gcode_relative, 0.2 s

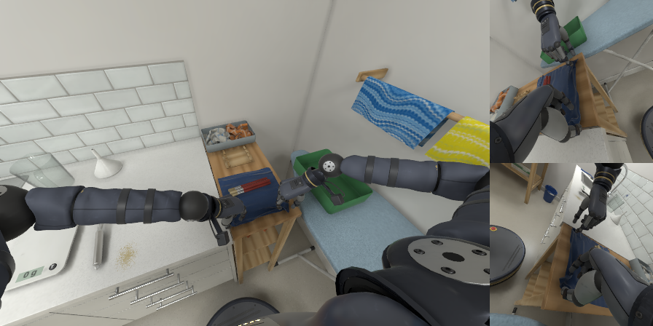R 380 -285 945, 0 0 -100, 26 96 0, 20, tips 15 22 124, 15 72 125, 7 43 74, -10 40 66, -21 39 59. L 389 -88 944, 0 0 -100, -31 95 0, 19, tips 15 -23 125, 15 -71 126, 6 -44 74, -10 -40 66, -22 -39 60. Base. Head -20 46. Camera 126 -28 1509, 66 -24 -72, -34 -94 0

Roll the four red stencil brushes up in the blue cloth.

T1 G91 G1 X7.8 Y-2.1 Z12.4 A0.0 B0.0 C-1.5 S22.6
T2 G91 G1 X5.2 Y1.8 Z11.8 A0.0 B0.0 C0.0 S22.1
